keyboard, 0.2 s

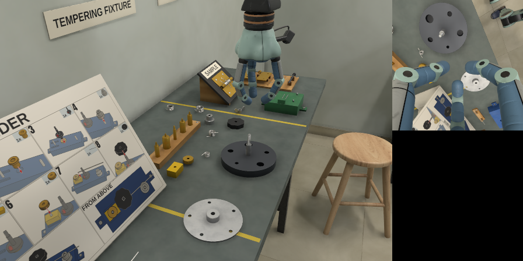R 120 298 679, 1 100 0, 7 0 -100, 26, tips 0 -21 147, 18 10 146, -18 10 146. Base. Camera 1357, -2 49 87, 100 4 0

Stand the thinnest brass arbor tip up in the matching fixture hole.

B 24 -32 0.0
